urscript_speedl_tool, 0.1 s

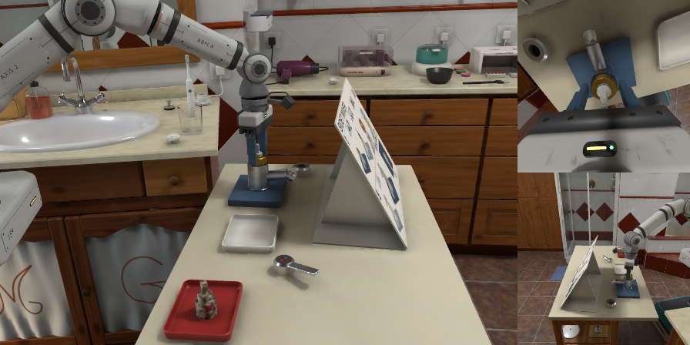R -20 426 1110, 0 100 0, -36 0 -93, 57. Camera 533, -2 39 92, 100 4 0

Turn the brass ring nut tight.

speedl(in_tool([-0.008, -0.001, -0.004, 0.00, 0.00, -1.35]), a=5)
rq_move(124)
